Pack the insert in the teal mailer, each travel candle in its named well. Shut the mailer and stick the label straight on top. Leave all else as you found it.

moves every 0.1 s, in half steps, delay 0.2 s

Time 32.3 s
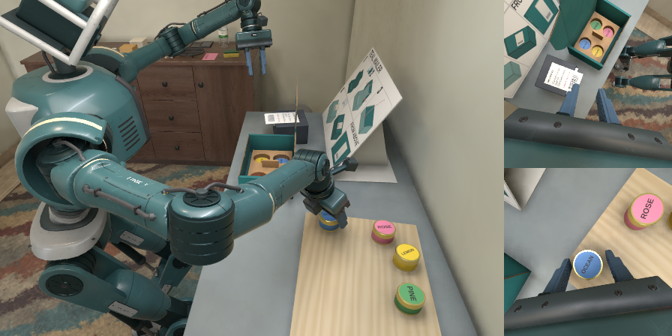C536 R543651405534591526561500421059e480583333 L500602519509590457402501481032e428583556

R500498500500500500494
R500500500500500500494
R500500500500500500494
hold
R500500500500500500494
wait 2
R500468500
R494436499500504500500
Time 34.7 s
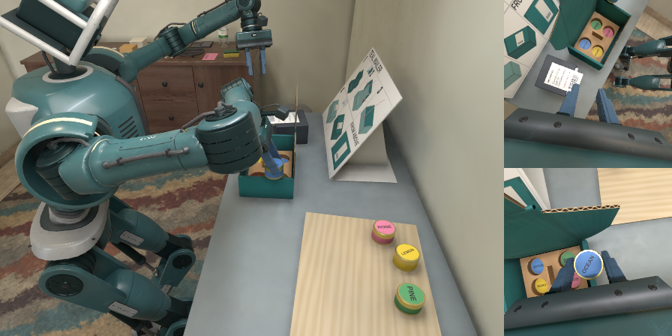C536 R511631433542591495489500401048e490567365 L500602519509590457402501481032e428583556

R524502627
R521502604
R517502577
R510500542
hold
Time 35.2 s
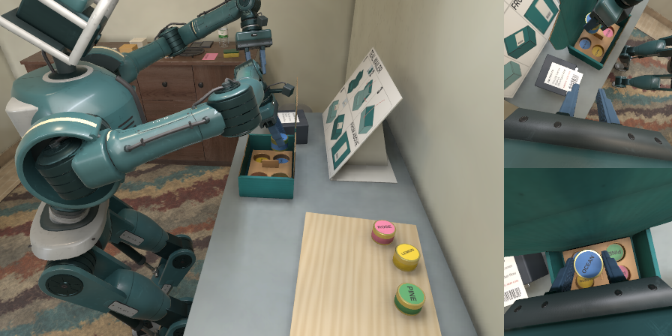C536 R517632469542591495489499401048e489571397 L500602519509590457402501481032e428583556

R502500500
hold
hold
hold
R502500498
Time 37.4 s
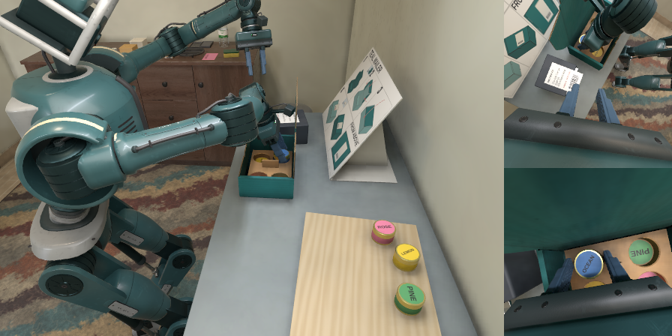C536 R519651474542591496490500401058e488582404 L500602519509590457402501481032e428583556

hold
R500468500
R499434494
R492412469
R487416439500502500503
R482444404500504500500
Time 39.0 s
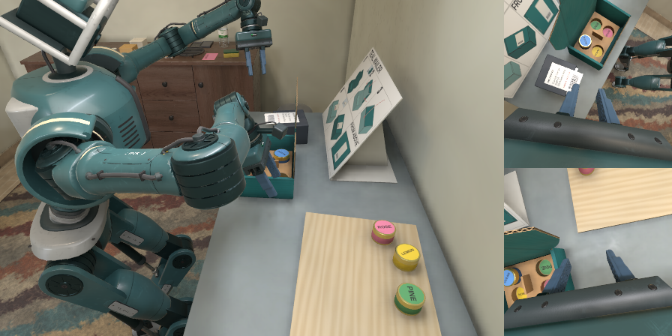C536 R509632410542590493483501401064e483567343 L500602519509590457402501481032e428583556

R584508397500502500500e452520438
R598508407
R604506412
R605508414
R605508416
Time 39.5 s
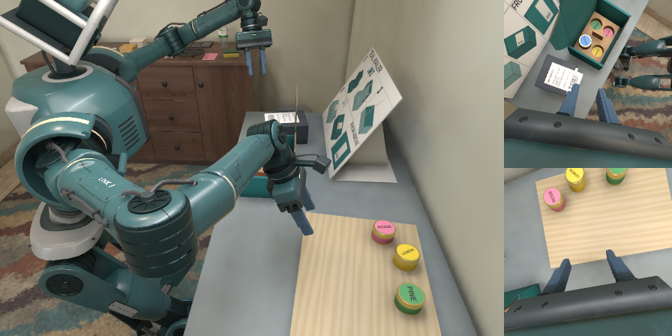C536 R529633383541591493482501402064e469574322 L500602519509590457402501481032e428583556

R607508419
R607506419
R605506420e528504528
R600508424e535504537
R584506437
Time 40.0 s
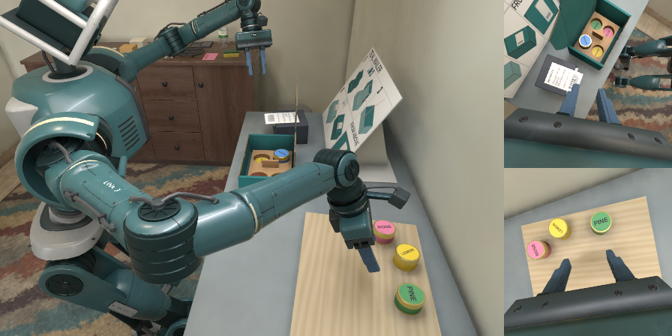C536 R554635363541591493482500402064e471577322 L500602519509590457402501481032e428583556

R561504454
R534500477
hold
R502500502
hold
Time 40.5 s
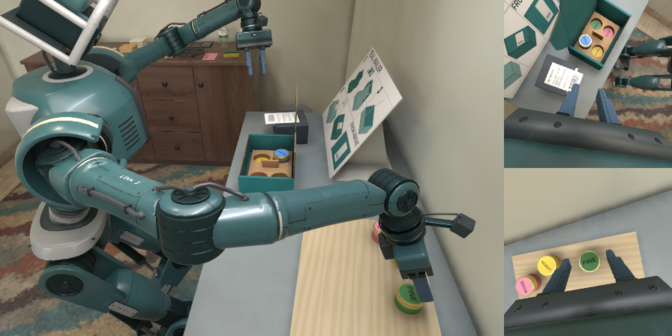C536 R572637348541591492482500402064e478579330 L500602519509590457402501481032e428583556

hold
hold
R500520500
R500540500
R500552500
R500548502
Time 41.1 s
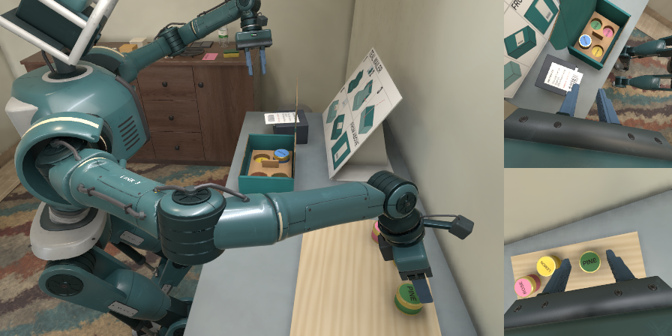C536 R572639348541591492482500402064e478579331 L500602519509590457402501481032e428583556

R500542502
R500536500
R500522500
hold
hold
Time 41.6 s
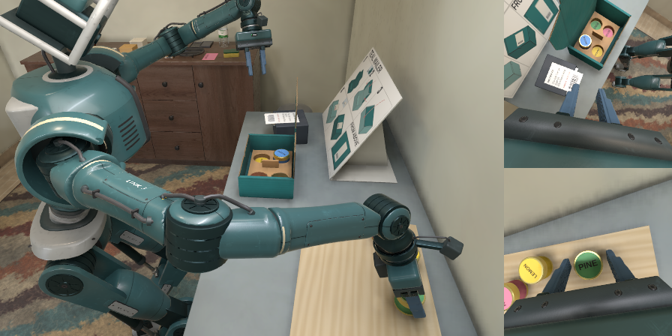C536 R572650348541591492482500402064e479584331 L500602519509590457402501481032e428583556

R500498498500500500494
hold
R500500500500500500494
hold
R500500500500500500494
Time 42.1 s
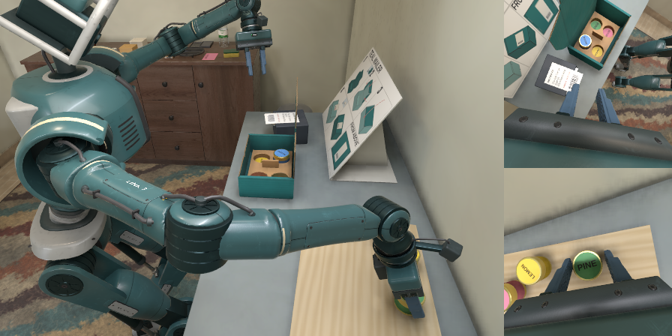C536 R572651348541591492482500402055e479585331 L500602519509590457402501481032e428583556

hold
R500500500500500500494
hold
R500500500500500500494
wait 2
R498468500
R493436505
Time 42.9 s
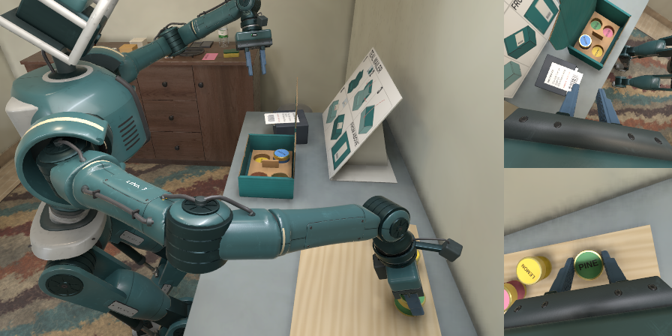C536 R572651348541591492482500402049e479585331 L500602519509590457402501481032e428583556

R470414524
R443420546500498500500
R418446565
R402478579500496500500e466480467
R395494586500496502500e472486474
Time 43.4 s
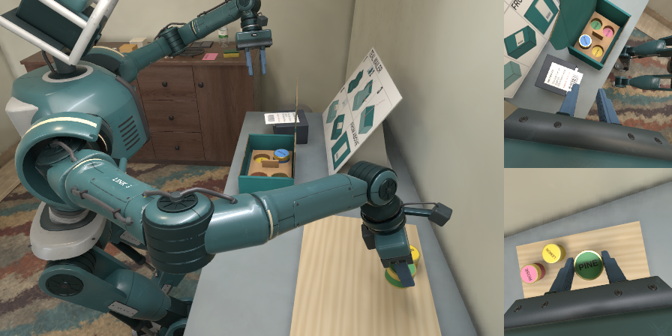C536 R564634354542590492483500401049e475578327 L500602519509590457402501481032e428583556

R391496585500496502500e479490481
R393496585500496502500e487490490
R393498585
R392498587502496502500
R394496590
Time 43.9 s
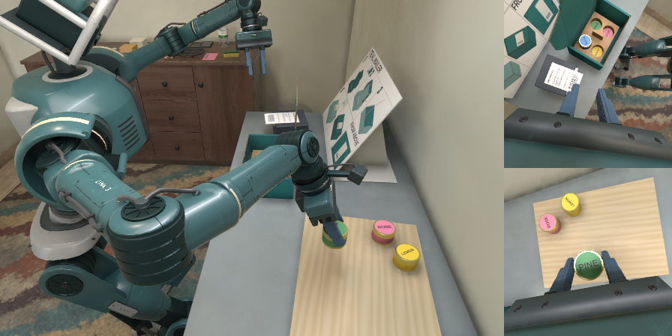C536 R540632374543590494486500401049e468575320 L500602519509590457402501481032e428583556

R401496595500496502500
R414498605e549470564
R438500618500498502500e563466594
R465502630500498500500e568470615
R494504635
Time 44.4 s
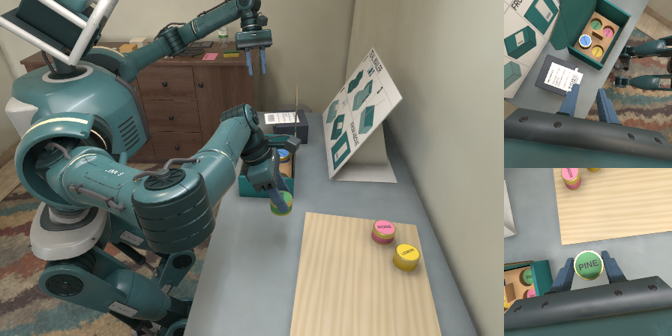C536 R512630401542591495489500401049e474570328 L500602519509590457402501481032e428583556

R515504634
R527504631
R530506628502498500500
R525504607
R519502578
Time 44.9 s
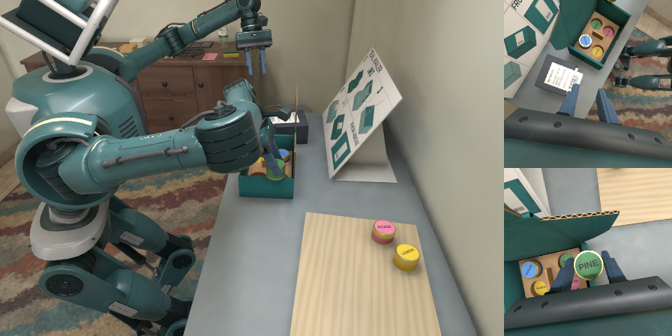C536 R513631435542591495489499401049e489566361 L500602519509590457402501481032e428583556

R512500540
R506500513
hold
hold
R500528500
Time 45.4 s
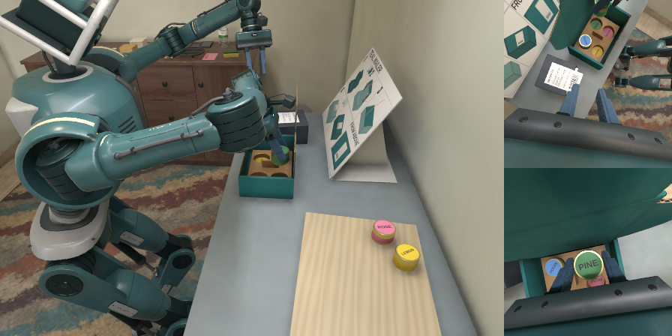C536 R516632449542591496490500401049e491568377 L500602519509590457402501481032e428583556

R502554502
R502566500
R500560500
R498548500
R500534500
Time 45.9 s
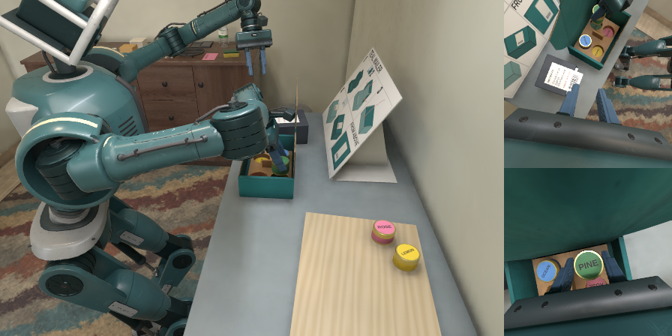C536 R516641449542591496490500401049e492573378 L500602519509590457402501481032e428583556

R502524500
R500522500500500500510
R500516500
hold
hold
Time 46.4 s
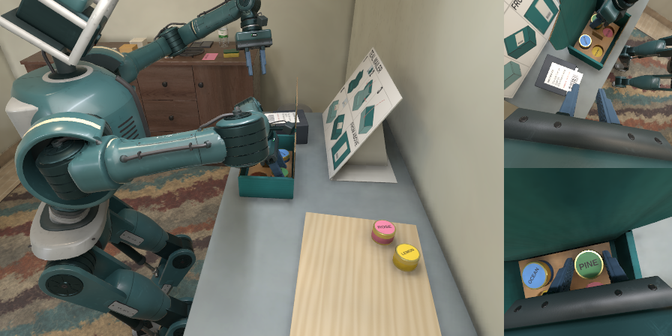C536 R516651449542591496490500400057e493578380 L500602519509590457402501481032e428583556

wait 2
R500470500e496474497
R499438496e494458489
R493416477500504500500
R487416452500508500503
R482440417500514500500
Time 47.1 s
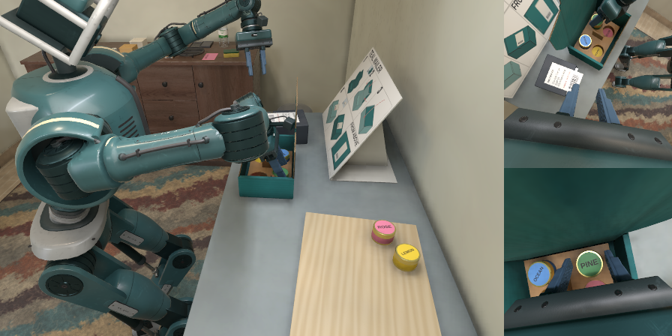C536 R516645449542591496490500400059e492574379 L500602519509590457402501481032e428583556

R476474389500520500500
R474494375500522502500
R474498373498522502500
R474500371498522500500
R478502372498522500504
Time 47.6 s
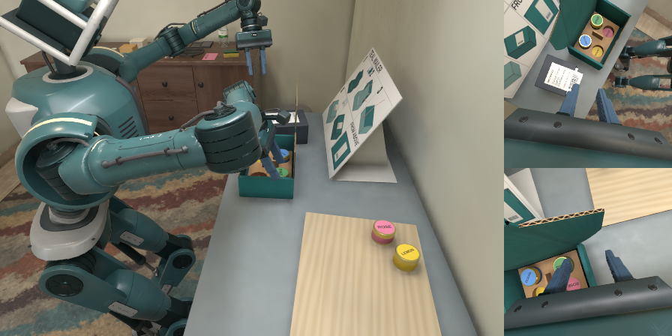C536 R511632427541591491477501403062e488566358 L500602519509590457402501481032e428583556

R496502374500520502500e445512395
R522504378500518502500e441516406
R561506402500514500500
R594508427500510500500
R612508452
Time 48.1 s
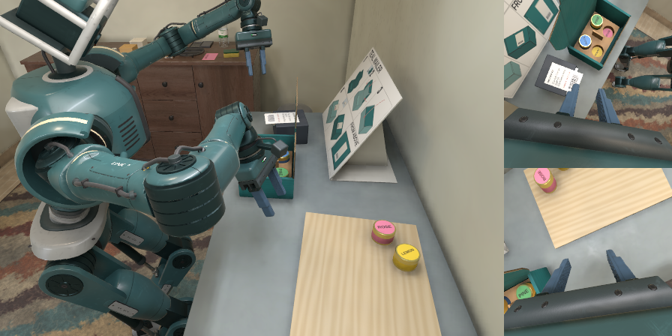C536 R510632394539591484460501408066e475569330 L500602519509590457402501481032e428583556

R622506467498502500500
R625506474
R627508476e534504543
R625508476e535502550
R625506478
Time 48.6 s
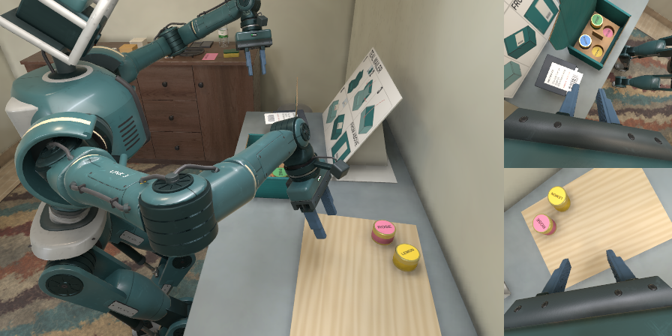C536 R538634381538591481456500410066e476573329 L500602519509590457402501481032e428583556

R622506479
R616506481
R595506484
R570504490
R539502498
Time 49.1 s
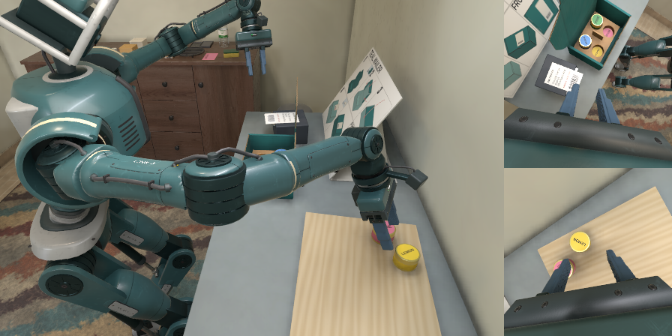C536 R570636374537591481456499410066e486576345 L500602519509590457402501481032e428583556

hold
R502500502
hold
R502504500
R502520500
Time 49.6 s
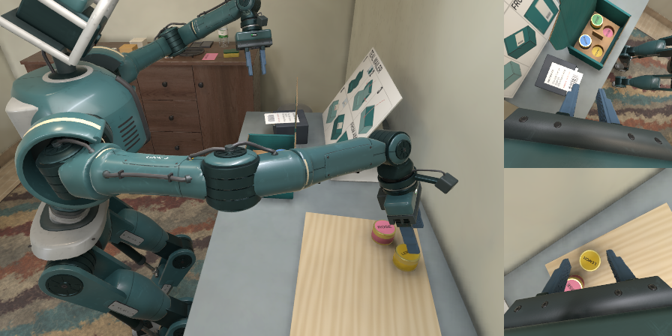C536 R579637373538591481456500410066e489579354 L500602519509590457402501481032e428583556

R502540500
R500548500
R500548500
R500542500
R500538500
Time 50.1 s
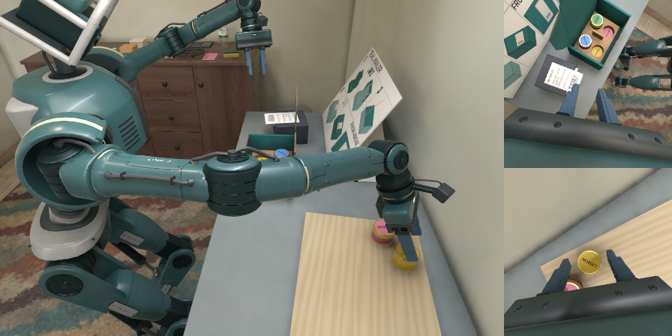C536 R579643373538591481456499410066e490582354 L500602519509590457402501481032e428583556

R500522500
R500508500
hold
R500500500502500500494
hold
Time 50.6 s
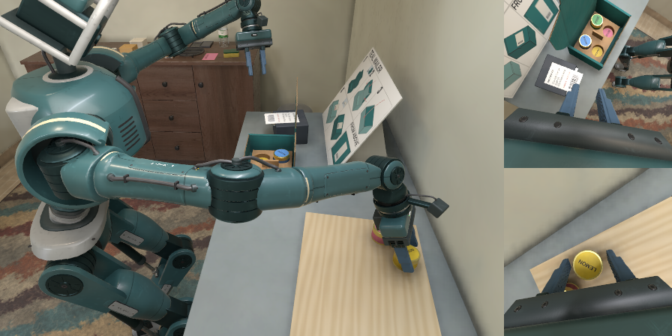C536 R579651373538591481456500410066e490586355 L500602519509590457402501481032e428583556

R500500500500500500494
hold
R500500500500500500494
hold
R500500500500500500494
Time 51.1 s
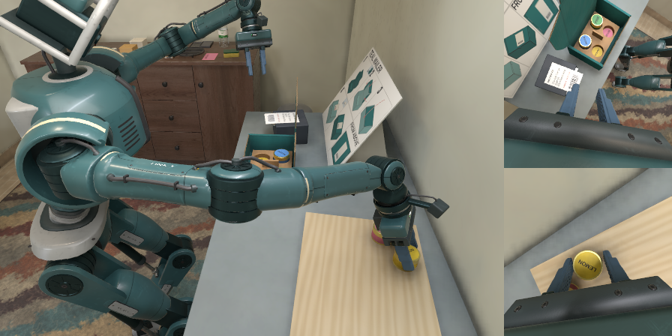C536 R579651373538591481456500410054e490586355 L500602519509590457402501481032e428583556

hold
R500500500500500500494
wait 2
R500470500
R494438501
R470416512500496500500
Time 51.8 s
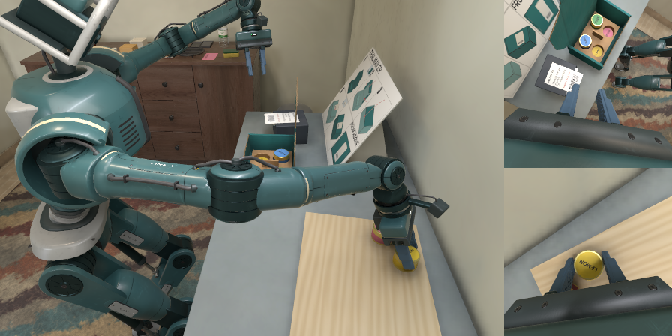C536 R579651373538591481456500410049e490586355 L500602519509590457402501481032e428583556

R442420522500492500500
R412444534500488500500
R391474541500486502500
R380494545500484502500e462474440
R378496547500484502500
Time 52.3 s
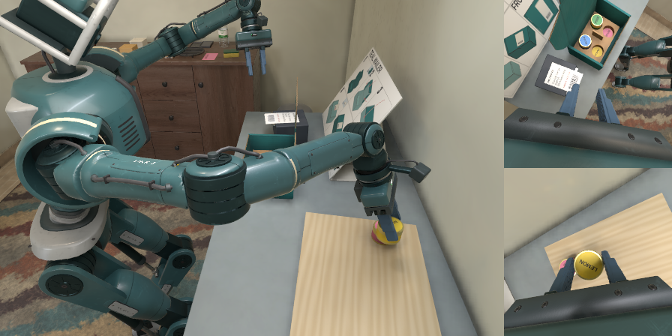C536 R566633378540590484462500408049e485575344 L500602519509590457402501481032e428583556

R378496547500484502500
R378498547500484502500
R378498547500484502500
R380498549500484502500
R386496560500484502500
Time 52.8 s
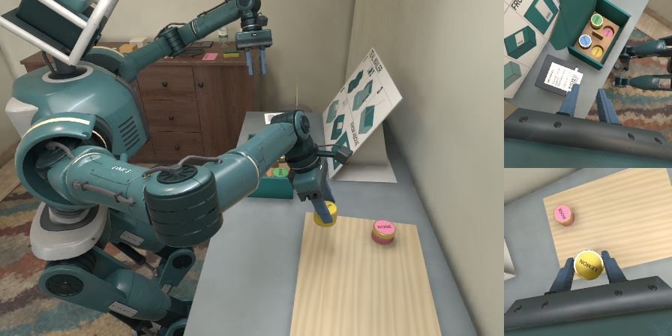C536 R537631389542590489475500403049e476571331 L500602519509590457402500481032e428583556

R396498574500486502500e519480535
R415500595500490500500e539472568
R439502612500492500500e551472596
R464502622
R483502627
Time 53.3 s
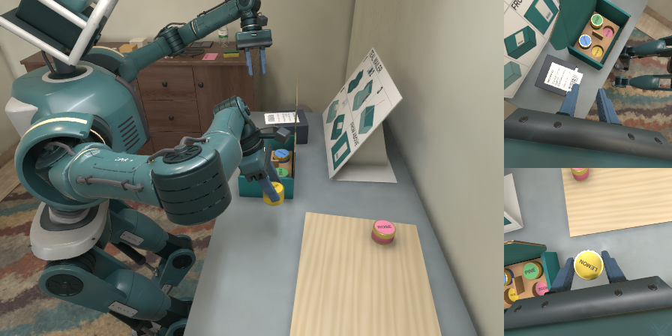C536 R508630409543590495488500401049e479567336 L500602519509590457402501481032e428583556

R491504630
R495504631
R497502631
R499502629
R498504625
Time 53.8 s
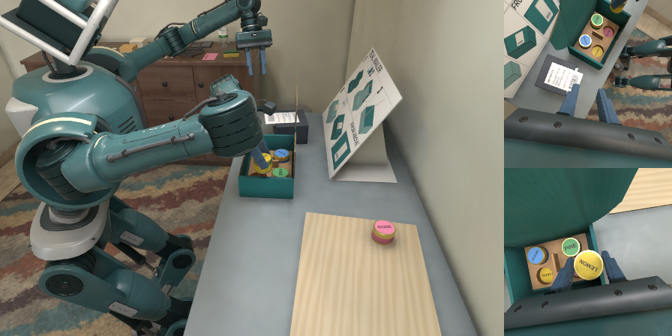C536 R504631443542591495489500401049e489565369 L500602519509590457402501481032e428583556

R499504619
R500502599
R499500575
R500500538
R502500512
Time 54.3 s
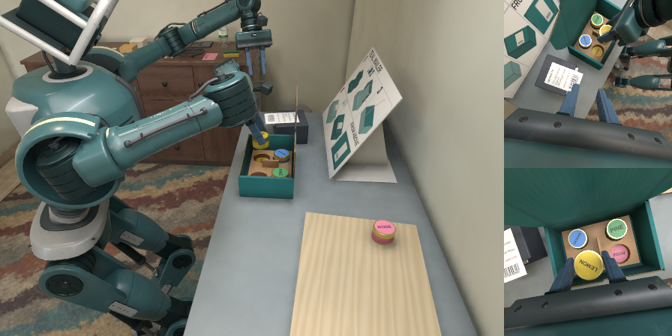C536 R503632472542591495489500401049e487568400 L500602519509590457402501481032e428583556

R504500501500498500500
hold
hold
R500526500
R502552502
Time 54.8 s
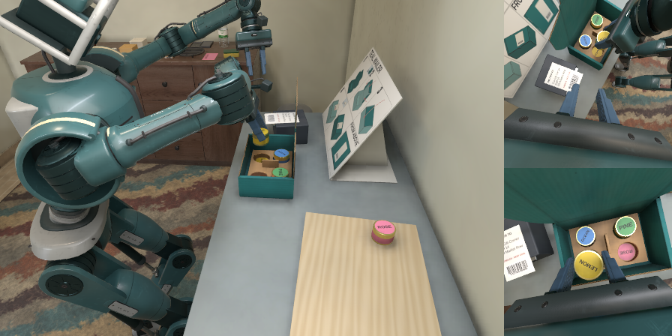C536 R503632476542591496490500401049e486569404 L500602519509590457402501481032e428583556

R502564502
R500558502
R500544500
R500532500
R500526500
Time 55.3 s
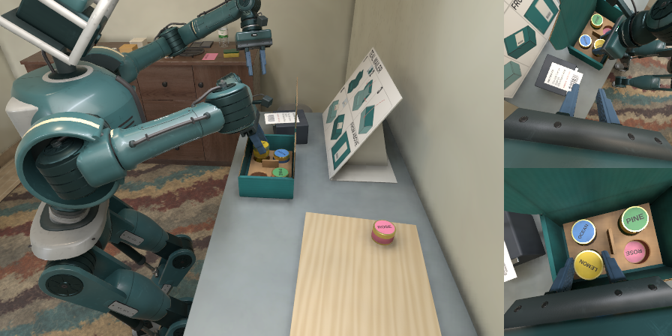C536 R503644476542591495490500401049e486575406 L500602519509590457402501481032e428583556

R500524500500500500510
R500514500500500500509
hold
R500500500
hold
